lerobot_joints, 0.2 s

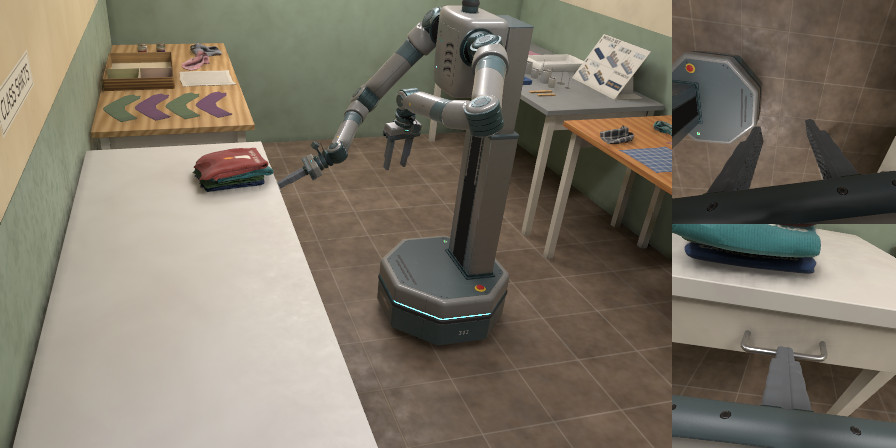R joints 39 13 -79 68 -26 -53 94, 750 -41 708, 88 2 -47, 2 -100 0, 0. L joints 65 67 -88 140 68 -74 0, 385 265 907, 5 -17 -98, 96 27 0, 61. Torso joints 775. Base. Camera 1102 2227 1805, -22 -85 -49, -97 23 4
{"right_j1.pos": 38.8, "right_j2.pos": 12.5, "right_j3.pos": -79.1, "right_j4.pos": 68.3, "right_j5.pos": -25.6, "right_j6.pos": -53.4, "right_j7.pos": 93.9, "right_grip.pos": 0, "left_j1.pos": 65.2, "left_j2.pos": 66.9, "left_j3.pos": -87.8, "left_j4.pos": 140.1, "left_j5.pos": 67.7, "left_j6.pos": -74.2, "left_j7.pos": -0.1, "left_grip.pos": 47, "t1.pos": 774.9, "forward.pos": 0.0, "left.pos": 0.0, "turn_left.pos": 0.0}

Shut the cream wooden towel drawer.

{"right_j1.pos": 39.5, "right_j2.pos": 11.6, "right_j3.pos": -78.7, "right_j4.pos": 65.6, "right_j5.pos": -25.7, "right_j6.pos": -52.0, "right_j7.pos": 94.2, "right_grip.pos": 0, "left_j1.pos": 65.2, "left_j2.pos": 66.8, "left_j3.pos": -87.8, "left_j4.pos": 140.0, "left_j5.pos": 67.8, "left_j6.pos": -74.2, "left_j7.pos": -0.2, "left_grip.pos": 47, "t1.pos": 774.8, "forward.pos": -0.2, "left.pos": 0.0, "turn_left.pos": 0.0}
